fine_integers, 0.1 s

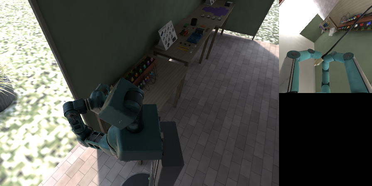R 165 -321 1500, -48 -84 -26, 87 -42 -25, 5, tips 0 -20 139, 3 2 135, -8 5 134. Base. Camera 18 318 2154, -1 -68 -73, -100 3 -1
16533,-32071,149997,17264,13318,-15459,523,0,-2013,13853,279,161,13462,-814,470,13418,0,0,0

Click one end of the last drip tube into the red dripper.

16350,-32007,150036,17273,13310,-15440,1461,0,740,11671,-1950,-1127,10785,1418,-820,11039,-1146,-23,423
